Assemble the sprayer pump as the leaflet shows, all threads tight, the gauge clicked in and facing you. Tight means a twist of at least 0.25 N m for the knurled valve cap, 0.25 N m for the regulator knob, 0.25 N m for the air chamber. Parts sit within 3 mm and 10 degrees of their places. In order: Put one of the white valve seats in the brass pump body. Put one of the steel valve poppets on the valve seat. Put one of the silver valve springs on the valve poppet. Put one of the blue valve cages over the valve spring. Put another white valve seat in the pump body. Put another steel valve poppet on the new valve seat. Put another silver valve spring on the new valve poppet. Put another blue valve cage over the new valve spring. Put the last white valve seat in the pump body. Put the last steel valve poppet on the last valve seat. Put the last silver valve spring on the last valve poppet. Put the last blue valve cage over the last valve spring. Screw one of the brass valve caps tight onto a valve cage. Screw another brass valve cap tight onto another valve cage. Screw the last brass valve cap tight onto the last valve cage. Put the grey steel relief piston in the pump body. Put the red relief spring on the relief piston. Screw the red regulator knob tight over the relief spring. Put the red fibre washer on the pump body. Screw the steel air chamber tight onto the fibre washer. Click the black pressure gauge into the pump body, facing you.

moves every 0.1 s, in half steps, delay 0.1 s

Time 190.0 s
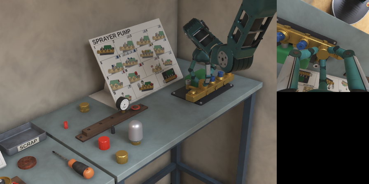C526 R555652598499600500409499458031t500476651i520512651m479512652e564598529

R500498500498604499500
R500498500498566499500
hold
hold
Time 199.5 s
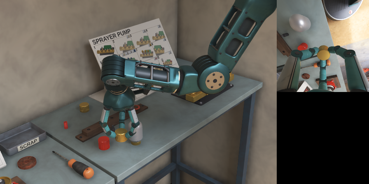C526 R475642496500600500493500400032t500478652i522513652m478513652e539597487

R524458530501494498500i482491492m518492492
R533470539500492500500i482491492m518492492
R539482550500488500500i482491492m518492492
R545490559500486500500i482492492m518492492
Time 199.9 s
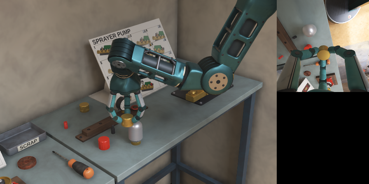C526 R482635504500600500500500400032t500478652i522513652m478513652e544600491

R554496570500486500500i482492492m518492492
R562498579500484500500i482492492m518492492
R567500583501484498500i482492492m518492492
R565500581503486500500i482492492m518492492
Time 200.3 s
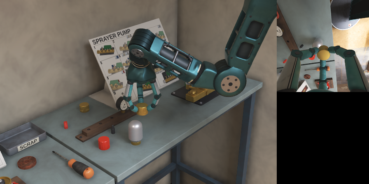C526 R495635521500600499512499401032t500478652i522513652m478513652e557604496

R565500581502490501500i482492492m518493492
R567500583500494500500i482492492m518493492
R565500581i482492492m518493492
R565500581503502500500i482492492m518493492
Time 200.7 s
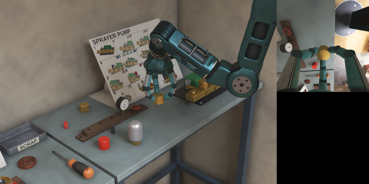C526 R510635539500600499517499401032t500478652i522513652m478513652e567606498

R564498583503504500500i482492492m518493492
R567498583501506498500i482493492m518493492
R565498581500506500500i482493492m518493492
R565500581500506500500t500515493i482493492m518493492
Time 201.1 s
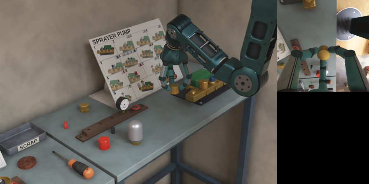C526 R524635557500600499513499401032t500478652i522513652m478513652e570606500

R564500583503506500500i482493492m518494492
R564500583503506500500i482493492m518494492
R565498581501506498500i482493492m518494492
R565498581501508498500i481493492m519494492
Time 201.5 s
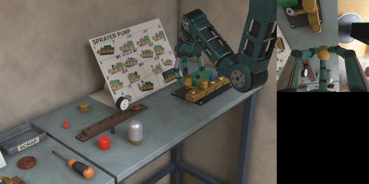C526 R539635575500600499509499400032t500478652i522513652m478513652e570605506

R564498583501510498500i481493492m519494492
R565500581501512498500i481493492m519494492
R565498581503512500500i481494492m519494492
R565500581502512501500i481494492m519494492
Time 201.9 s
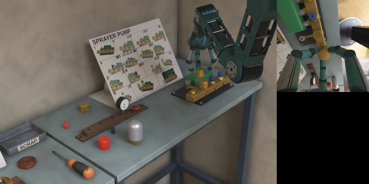C526 R553635593500600500500500400032t500478652i522513652m478513652e571603517

R562502579500510500500i481494492m519494492
R557506572501510498500i481494492m519494492
R541510551503508500500i481494492m519495492
R523514529503504500500i481494492m519495492
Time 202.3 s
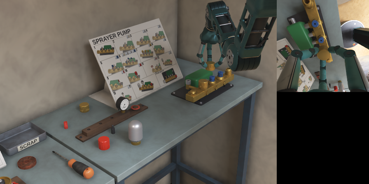C526 R565636608499600499493499400032t500478652i522513652m478513652e573599528

R508510512501502498500i481494492m519495492
Rt500514494i481494492m519495492
Ri481494492m519495492
Ri481494492m519495492
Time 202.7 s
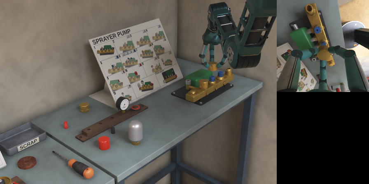C526 R566638610500600500492500400032t500478652i522513652m478513652e573598529

R500502500i481494492m519495492
R500516500i481494492m519495492
R500532500i481494492m519495492
R500544500i480494492m519495492
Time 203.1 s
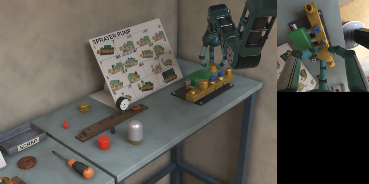C526 R566641610500600500492500400032t500478652i522513652m478513652e573599528

R500548500i480494492m519495492
R500538500i480494492m519495492
R500522500i480494492m520495492
R501512498i480494492m520495492
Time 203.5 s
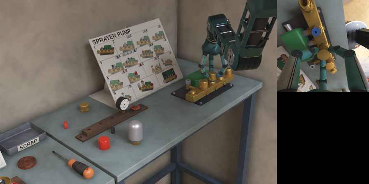C526 R566649610500600500492500400032t500478652i522513652m478513652e573599527

R501508498i480494492m520495492
R500508500i480494492m520495492
R498506499i480494491m520495492
R498506499i480494492m520495492
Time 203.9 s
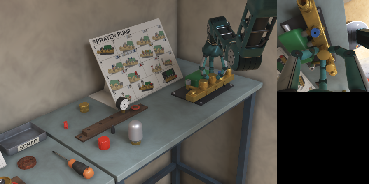C526 R567651610500600500492500400032t500478652i522513652m478513652e573599527

Ri480494491m520496492
Ri481495492m520496492
Ri481495492m520496492
R498506499500508500500i481495492m520496492
R500506500499544502500i481495492m520496492
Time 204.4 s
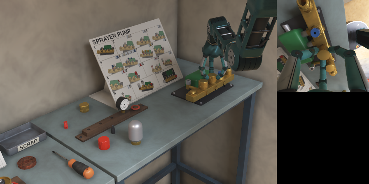C526 R567651610500600501490501401032t500478652i522513652m478513652e573600527

R500506500499584502500i481495492m520496492
R500506500498602499500t500513494i481495492m520496492
R501506498498606499500i481495493m520496492
R501506498500606500500i481495493m520496492
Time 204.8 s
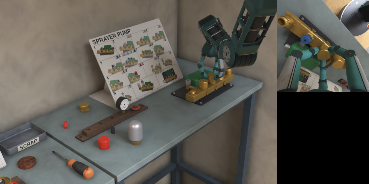C526 R567651610500600500429500430032t500478652i522513652m478513652e569596533

R501506498500606500500i480495492m520496492
R501506498497608500500i481495492m520496492
R501506498497608500500t500510496i486496495m515495495
R500506497497608500500t500503499i495499499m505499499
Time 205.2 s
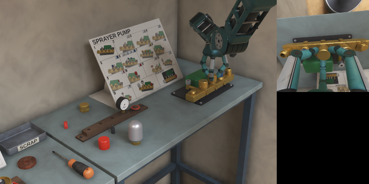C526 R567651609499600501400499502032t500478652i522513652m478513652e565588545

R500504497498592499500t500499500i501500500m499500500
R498502499498518499500t500499500m499501500
R498500499497440500500t500498500i501501500m499501500
R497496497498402499500t500498500i501501500m498501500
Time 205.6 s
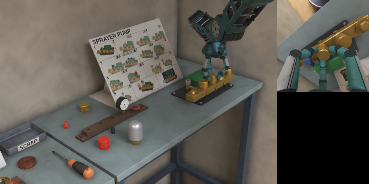C526 R567651609499600500401499517036t500475652i524514652m477514652e565585548

R497492497501396498500t500498500i502501500m498501500
R497494497500394500500i501501500
R498498499500394500500i499500500m500500499
R500500500500396500500t500501499
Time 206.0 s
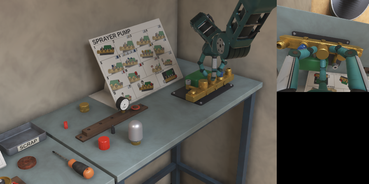C526 R567650609500600499419500441040t500472652i525515652m475514652e568595535

R500500500500396500500t500499500m502499500
R501500498502396501500i496498500m502499501
R501500498502402501500m502499501
R503500500503440500500m503498500
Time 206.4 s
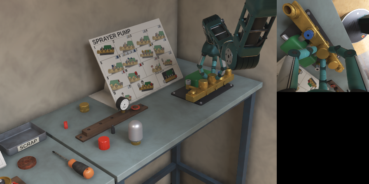C526 R566650609500600499483499401038t500471652i523513652m477513652e573600527

R502500501503488500500t500504499i496498498m504498498
R500500500500542500500t500510497i490494495m510494495
R500502500499582502500t500511497i489494495m511493495
R499500502500600500500
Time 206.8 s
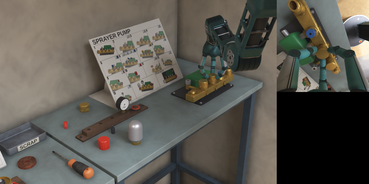C526 R567650609500600500461500408033t500474652i521512651m479512651e572599528

R500500500498606499500t500510496i488493495m512493495
R500500500498606499500t500511495i487492494m514492494
R500500500500606500500t500513495i485492493m515491493
R500500500500606500500t500513495
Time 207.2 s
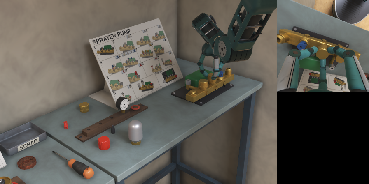C526 R566650609499600501407500463032t500474652i520512651m479512651e567593538

R502500501498606499500t500510496i489494495m512493494
R502500501497606500500t500503499i496498499m504498499
R503500500498590499500t500499500i501500500m499500500
R503500500500516500500t500499500i501501500m499501500
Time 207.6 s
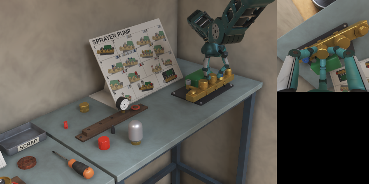C526 R566650609500600500407500537034t500473652i521512652m478513652e564582552

R501500498499438502500t500498500i501501500m499501500
R500500497500402500500
R500498497501394498500
R500500500500394500500t500501500
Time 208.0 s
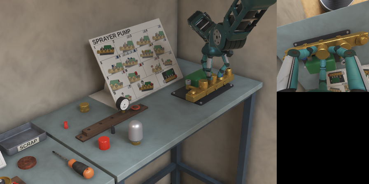C526 R567650609500600500402500478038t500471652i523513652m476514652e566591541

R500500500500394500500t500501500
R500500500502394501500
R500500500502394501500t500501501i499499501m501499501
R500500500502394501500t500502500i498499500m502499500
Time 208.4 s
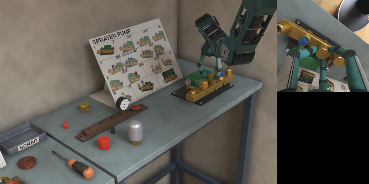C526 R567650609500600499448499415037t500472652i522513652m477514652e570598530

R500500500502402501500t500507498i491495497m509495497
R502500501503440500500t500512495i485491493m515491493
R502500501502488501500t500514494i484491492m516491492
R500500500502542501500t500510496i487493494m512493494
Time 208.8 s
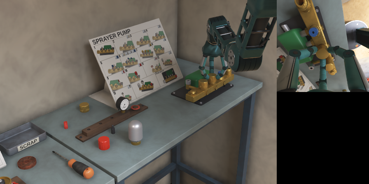C526 R567650609500600500490500401032t500474652i520512652m479512652e573600526

R500500500500582500500t500508497i490494496m509495496
R500500500500600500500i490494495m510494495
R500500500500606500500t500510496i488493494m512493494
R500500500500606500500t500512495i486492493m514492493
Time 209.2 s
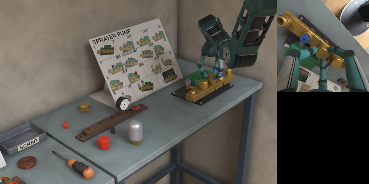C526 R567650609499600500428500430033t500474652i520512651m479512651e569597532

R500500500498606499500m515491493
R500500500498606499500i486492493
R500498500500604500500
R500498500500604500500
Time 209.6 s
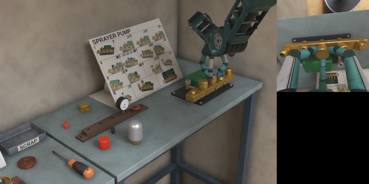C526 R566650609500600501400500502032t500474652i520512651m479512651e565588545

R503498500498598499500
R503498500498562499500
R503498497
R503498497499504502500
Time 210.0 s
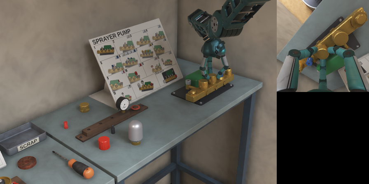C526 R566650609501600500412501548032t500474652i520512651m479512651e565580554

hold
hold
Rt500509497i489494495m511493495
R503498497500490500500t500503499i496498499m504498499
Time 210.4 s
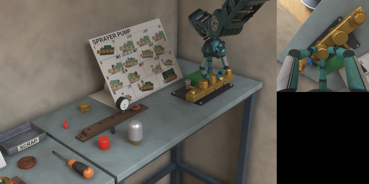C526 R566650609500600500412500548032t500474652i520512651m479512651e565579554

R501500498502454501500t500499500i501500500m499500500
R501500498502414501500t500499500
R501500498501396498500t500498500i501501500m498501500
R501500498501394498500
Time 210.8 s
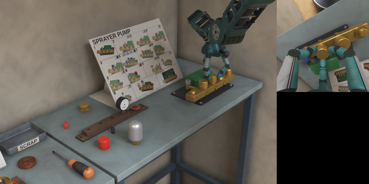C526 R567650609500600500400500498037t500473652i522513652m477513652e565588545

R500500500501392498500t500499500
R500500500503392500500t500501500
R500500500502394501500
R501500498502394501500i499499501m501499501
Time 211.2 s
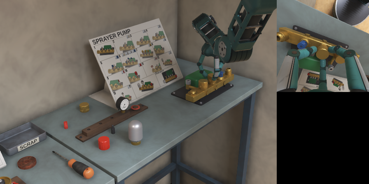C526 R567650609500600499432499427038t500472652i523513652m476514652e569597532

R501500498502394501500i498499500m502499500
R500500500503402500500t500506498i491495497m508495497
R500498503503440500500t500512496i485492493m515492493
R502500501502488501500t500514495i484490491m516491492
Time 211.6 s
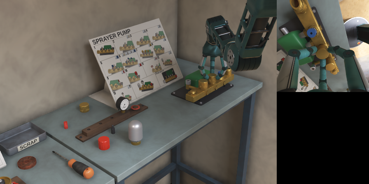C526 R567650609500600500491500400033t500473652i521512652m479512651e573600526

R500500500502542501500t500511496i487492493m512493494
R499498502500582500500t500508497i489494495m510494496
R499498502500602500500
R499498502500606500500t500510496i488493494m512493495
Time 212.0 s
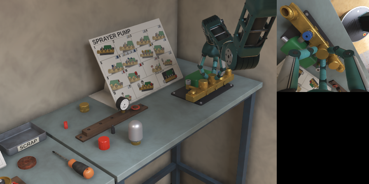C526 R567650609499600500444500417033t500474652i520512652m479512651e570598530

R500500500498606499500t500512495i486492493m514492493
R502500501498606499500i485491492
R502498501498606499500
R502498501498606499500t500509497i489493495m511494495
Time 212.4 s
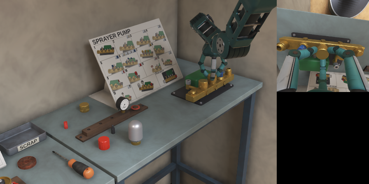C526 R566650609499600501402499482032t500474652i520512651m479512651e566590542

R502498501498606499500t500503499i496498499m504498499
R503498500498592499500t500499500i501500500m499500500
R501498498497518500500t500499500i501501500m499501500
R501500498499438502500t500498500i501501500m498501500
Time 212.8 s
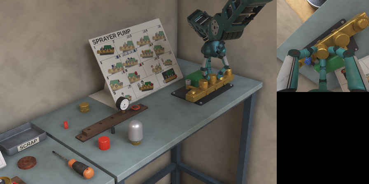C526 R566650609500600500406500534036t500472652i522513652m478513652e564582551

R501500496500400500500
R501498496500394500500i500500499
R500500497500394500500t500501500
R500502500500396500500
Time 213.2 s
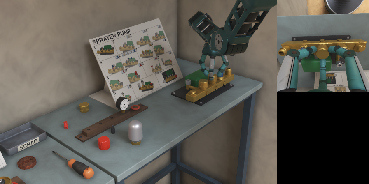C526 R566650609500600500409499458038t500471652i522513652m476514652e567593538

R502502501500396500500
R501500498500394500500i500500501m501499500
R501500498502394501500t500504501i498499501m503498501
R501500498503404500500
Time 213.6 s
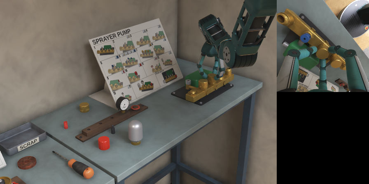C526 R567650609500600499466499406037t500472652i523513652m477513652e572599528

R501500498503442500500t500502499i498499499m502499499
R500502500500486500500t500506496i491495495m509495495
R500502500499540502500t500511494i486492492m514492492
R500500500500582500500t500512495i486492493m515491492
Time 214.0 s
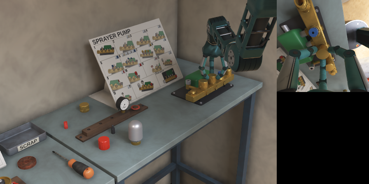C526 R567651609500600500478500402033t500474651i521512651m479512651e573600527

R500498500500602500500i486492494
R500498500500606500500i486492494m515491493
R500498500500606500500
R500498500498606499500
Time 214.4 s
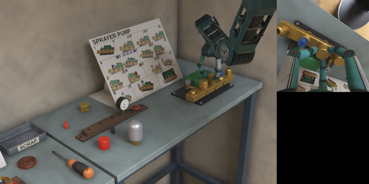C526 R567651609499600500416499446032t500474651i520512651m479512651e568595535

R500498500498606499500
R500498500498604499500
R500498500500604500500
R501498498500598500500
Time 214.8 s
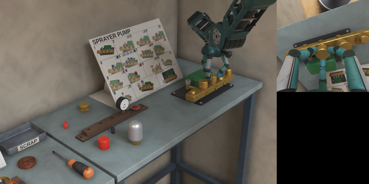C526 R566651609500600501402500522032t500474651i520512651m479512651e565585549

R501498498498562499500
hold
hold
hold
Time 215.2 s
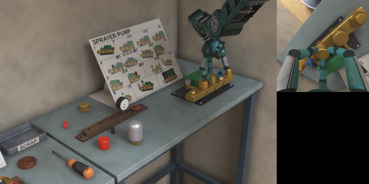C526 R566651609500600500412500548032t500475651i521512651m479512651e565579554

Rt500506498i493496497m508495497
R501498498500492500500t500499500i499500500m501500500
R501498498502456501500i501500500m499500500
R501500498502416501500t500498500i501501500m499501500
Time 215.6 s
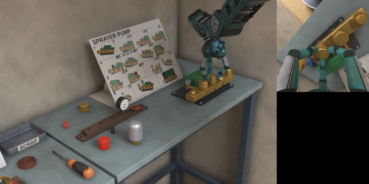C526 R567650609500600500406500535035t500473652i522513652m478513652e565582552

R500500497500398500500
R501498498500394500500
R500500500501394498500
R500502500503394500500t500501500
